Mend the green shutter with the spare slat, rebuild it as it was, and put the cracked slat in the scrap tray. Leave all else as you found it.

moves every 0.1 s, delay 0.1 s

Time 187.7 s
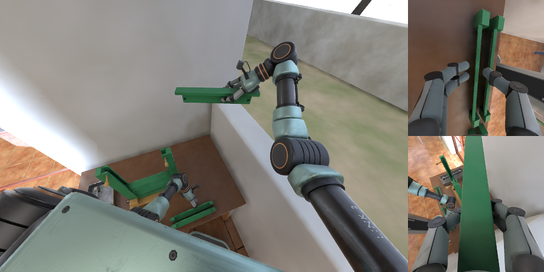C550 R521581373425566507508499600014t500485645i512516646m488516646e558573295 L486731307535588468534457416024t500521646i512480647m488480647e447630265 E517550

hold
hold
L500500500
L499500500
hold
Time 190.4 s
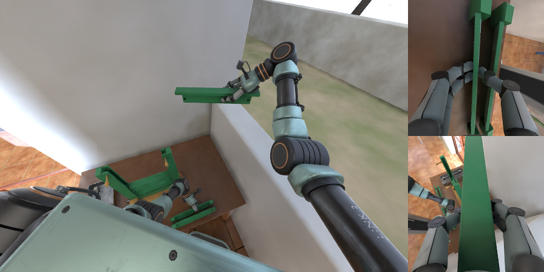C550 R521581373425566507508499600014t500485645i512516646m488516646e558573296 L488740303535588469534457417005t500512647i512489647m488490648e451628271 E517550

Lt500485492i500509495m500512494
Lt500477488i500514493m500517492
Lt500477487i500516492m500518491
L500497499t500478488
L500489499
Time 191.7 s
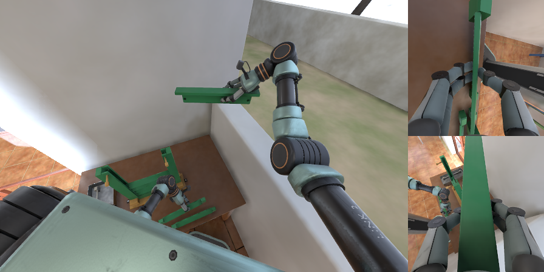C550 R521581373425566507508499600014t500485645i512516646m488516646e558573296 L474715299541586471535455417002t500509645i512490646m488491647e431629247 E517550

L474449496499499498500
L478447499498500498500
L481445501498501499500
L484444504498501500500
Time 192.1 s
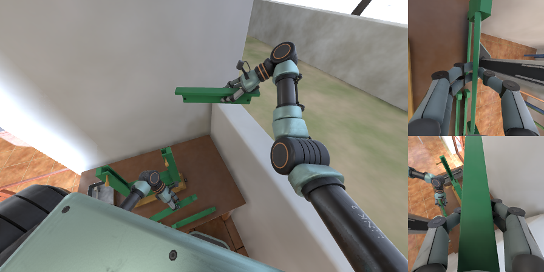C550 R521581374425566507508499600014t500485645i512516646m488516646e558573296 L463694297544585471534454418002t500509645i512490646m488491647e412623242 E517550

L485444506497501501500
L486443509497502501500
L488443511497502501500
L489444514497502502500
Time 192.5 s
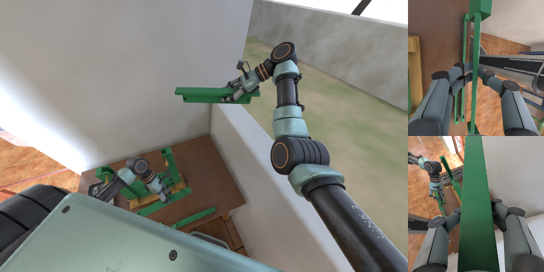C550 R521581374425566507508499600014t500485645i512516646m488516646e559573296 L456671300543584467533452419002t500509645i512490646m488491647e393612250 E517550

L489447516498501503500
L488446519498501503500
L486448521498501502500
L483451525499502502500
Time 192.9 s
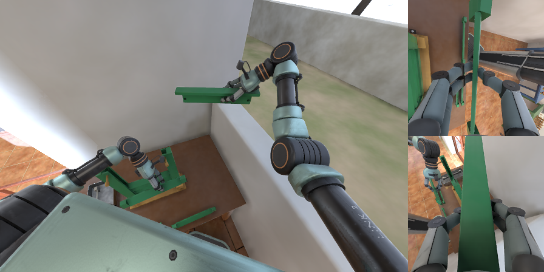C550 R521581373425566507508499600014t500485645i512516646m488516646e559573295 L451649307539585464533450420002t500509645i512490646m488491647e379595266 E517550

L480455528500501502500
L474462532501501502500
L469470534502500501500
L465478535504500501500
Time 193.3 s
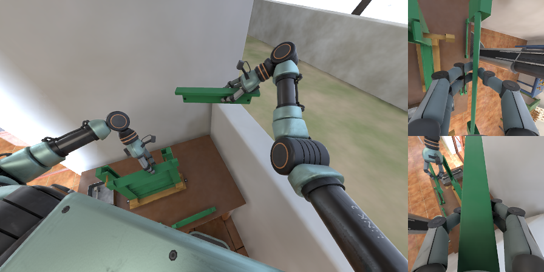C550 R521581373425566507508499600014t500485645i512516646m488516646e559573295 L443631319535586463533451419002t500509645i512490646m488491647e372576278 E517550

L462486533504500501500
L467491526504500501500
L477495516503500501500
L487497508
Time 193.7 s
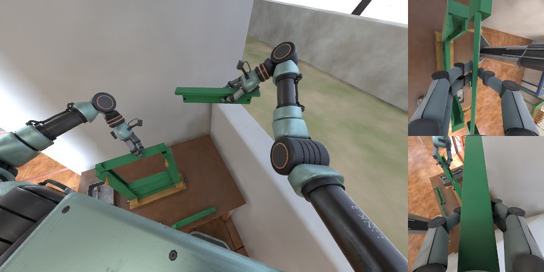C550 R521581373425566507508499600014t500485645i512516646m488516646e559573295 L428624334535588467534455417002t500509645i512490646m488491647e372569282 E517550

L496498501501500500500
hold
hold
hold
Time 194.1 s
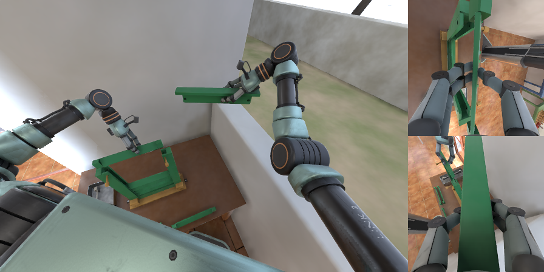C550 R521581373425566507508499600014t500485645i512516646m488516646e559573295 L425624337535588468534457416002t500509645i512490646m488491647e372569282 E517550

hold
hold
L500498495
L500498495
hold
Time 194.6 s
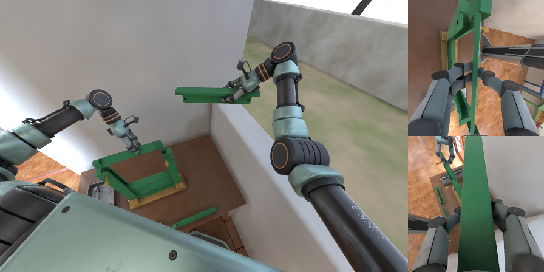C550 R521581373425566507508499600014t500485645i512516646m488516646e559573295 L425624336535588468534457416002t500509645i512490646m488491647e372568282 E517550

hold
hold
L500508497500501501500
L501517496500502502500
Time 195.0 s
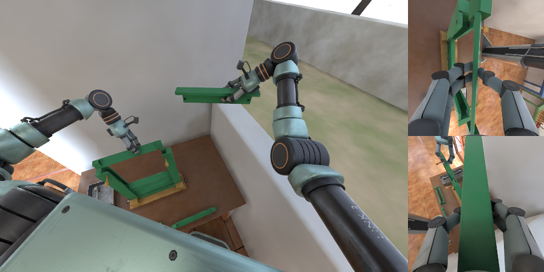C550 R521581373425566507508499600014t500485645i512516646m488516646e559573295 L425624336534588468534457416002t500509645i512490646m488491647e371567282 E517550

L502521496
L501518497501501502500t500479489m500519491
L500517497
L500516497
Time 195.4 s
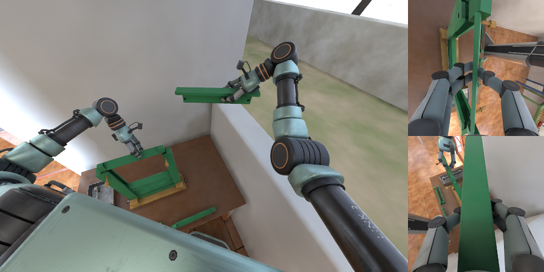C550 R521581373425566507508499600014t500485645i512516646m488516646e559573295 L425633336532589468533458416002t500509645i512490646m488491647e375579281 E517550

L501523497
L501531498
L500541498
L500546498
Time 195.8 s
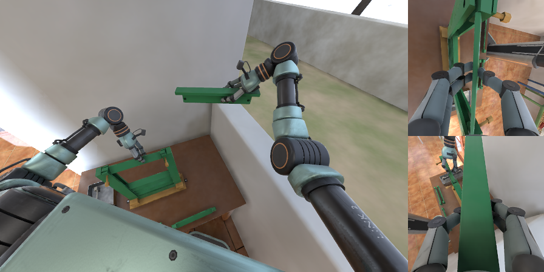C550 R521581373425566507508499600014t500485645i512516646m488516646e559573295 L425644336532589468533458415002t500509645i512490646m488491647e379588279 E517550

L501550498
L500550498
L500550498
L501547499
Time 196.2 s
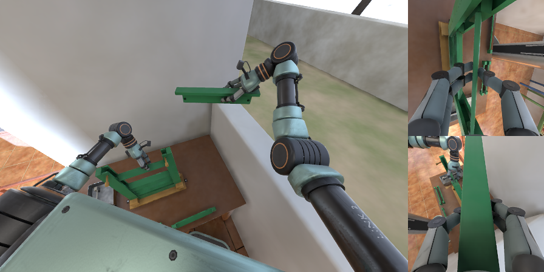C550 R521581373425566507508499600014t500485645i512516646m488516646e559573295 L425666336532589468533458416002t500509645i512490646m488491647e389603277 E517550

L501540498
L501530498
L500520498
L500513498
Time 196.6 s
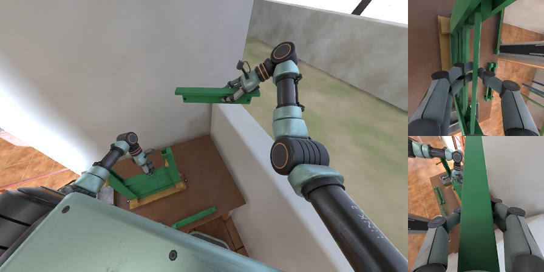C550 R521581373426566507508499600014t500485645i512516646m488516646e559573295 L425682336532589468533458416002t500509645i512490646m488491647e398612276 E517550

hold
L501500499
hold
hold
hold
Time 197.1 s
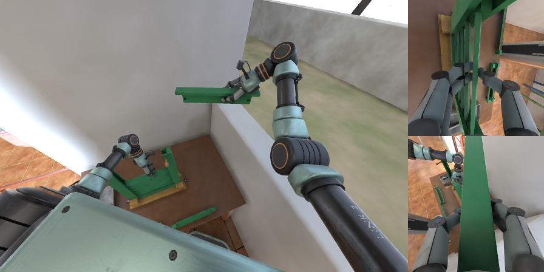C550 R521581373425566507508499600014t500485645i512516646m488516646e559573295 L425685336532589468533458415002t500509645i512490646m488491647e400613277 E517550

hold
L501498500
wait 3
L501499499t500488495i500509496m500511495
L501500499t500499500i500501500m500501500
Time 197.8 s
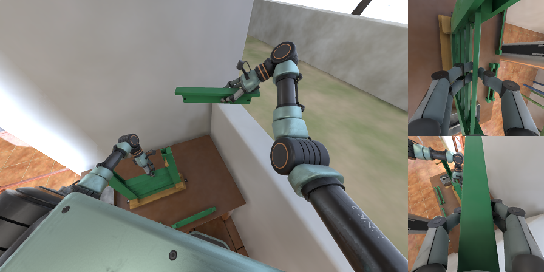C550 R521581373425566507508499600014t500485645i512516646m488516646e558573295 L425684336532589468533458415002t500509645i512490646m488491647e400613277 E517550

Lt500501500i500499500m500499500
Lt500502500i500497500m500498500
Lt500503499i500497499m500497499
L500497499t500507499i500493499m500492499
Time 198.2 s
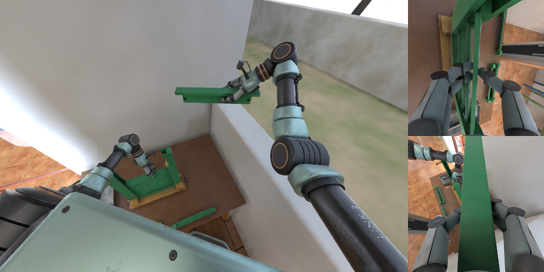C550 R521581373425566507508499600014t500485645i512516646m488516646e559573295 L425685336532589468533458415006t500512646i512488646m488489648e401613277 E517550

L499490502t500509499i500492500m500491499
L497482505t500507500i500494501m500493500
L499472503m500497500
L502467496500500499500
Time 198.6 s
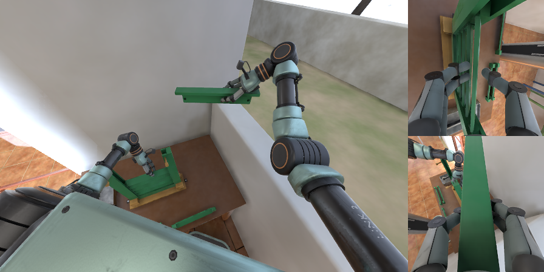C550 R521581373425566507508499600014t500485645i512516646m488516646e558573295 L425681338532589468533458415022t500520645i512481646m488481646e400612278 E517550

L509474478
L517486460499499498500
L522502452
L523514454499499497500
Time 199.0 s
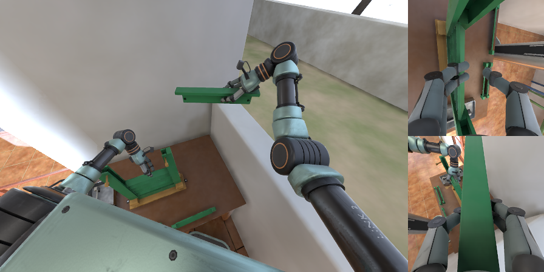C550 R521581373425566507508499600014t500485645i512516646m488516646e559573295 L428672330533589468533458416024t500521645i512480647m488480646e390607271 E517550

L526526459499499497500
L527531466499499497500
L529537472499499498500
L530539477500499498500
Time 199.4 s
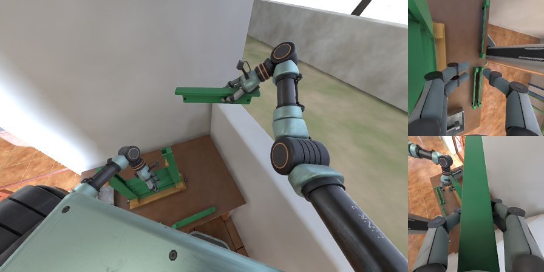C550 R521581373425566507508499600014t500485645i512516646m488516646e559573296 L438681314536587468532455417024t500521645i512480647m488480646e392611260 E517550

L532540482
L533540484501499499500
L534539487
L536539488500499500500
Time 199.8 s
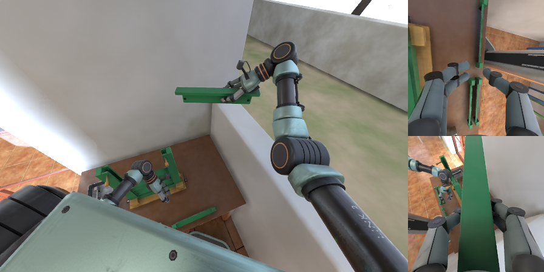C550 R521581373425566507508499600014t500485645i512516646m488516646e558573296 L451698306539586468532455417024t500521645i512480647m488480646e408622252 E517550

L538537490
L539535491501500501500
L542534492501500502500
L543532492501500503500
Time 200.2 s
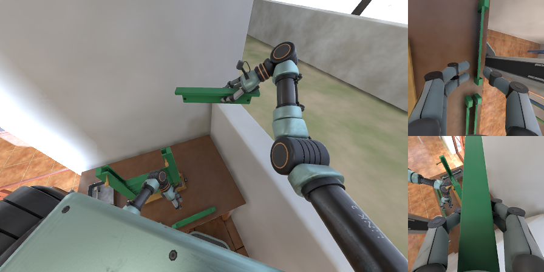C550 R521581373425566507508499600014t500485645i512516646m488516646e558573296 L466714302539586468533454417024t500521645i512480647m488480646e426629251 E517550

L543530493501501503500
L540526493501501503500
L533520495
L521512496
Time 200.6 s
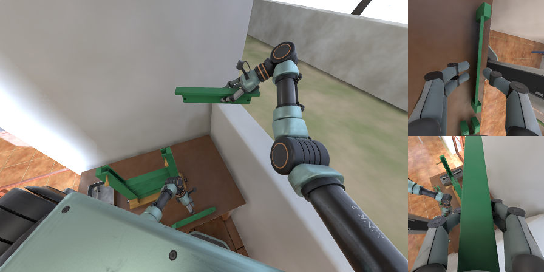C550 R521581373425566507508499600014t500485645i512516646m488516646e558573296 L484727299536588468534456417024t500521645i512480647m488480646e444631255 E517550

L510506498501500501500
L503501498
hold
hold
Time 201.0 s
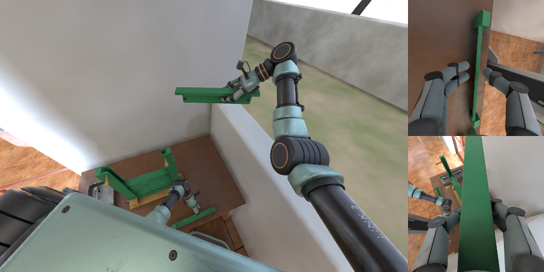C550 R521581373425566507508499600014t500485645i512516646m488516646e558573295 L490731299534589469534457416024t500521645i512480647m488480646e449630257 E517550

hold
hold
L500500500
L499500500
hold
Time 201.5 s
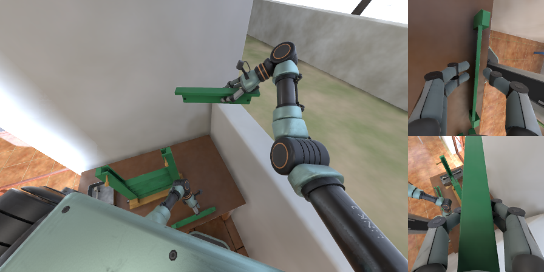C550 R521581373425566507508499600014t500485645i512516646m488516646e558573296 L489731298534589469534457416024t500521645i512480647m488480646e449630257 E517550

hold
hold
L501505495
L503511492
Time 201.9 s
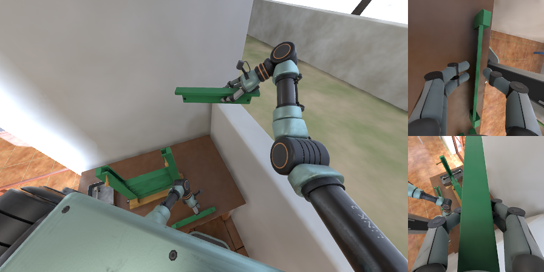C550 R521581373425566507508499600014t500485645i512516646m488516646e558573296 L489731299534589469534457416024t500521645i512480647m488480646e449630257 E517550

L504515490
L504514491
L503512492
L502510493500500500500
